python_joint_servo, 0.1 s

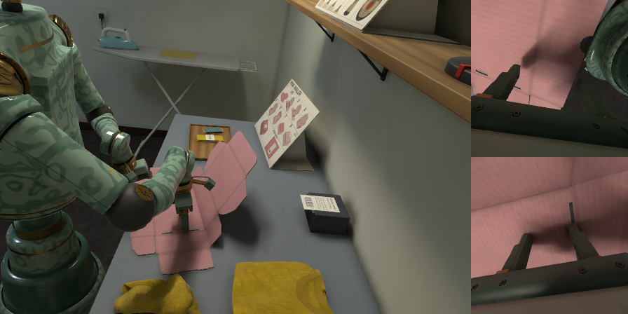R joints 56 22 -85 91 78 -95 98, 420 -70 16, 9 0 -100, 5 -100 0, 60. L joints 22 21 -72 118 48 -122 28, 291 55 20, 31 2 -95, -95 -4 -31, 90. Torso joints 387. Base. Camera 324 -845 695, 25 83 -49, 97 -23 11
right.servo_j([0.985, 0.377, -1.490, 1.595, 1.355, -1.660, 1.707])
right.gripper.move(0.060)
left.servo_j([0.392, 0.367, -1.252, 2.052, 0.834, -2.128, 0.491])
left.gripper.move(0.090)
torso.move(0.387)
base.move(0.000, 0.000, 0.000)

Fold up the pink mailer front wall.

right.servo_j([0.971, 0.374, -1.493, 1.576, 1.334, -1.636, 1.689])
left.servo_j([0.414, 0.368, -1.249, 2.017, 0.830, -2.081, 0.461])
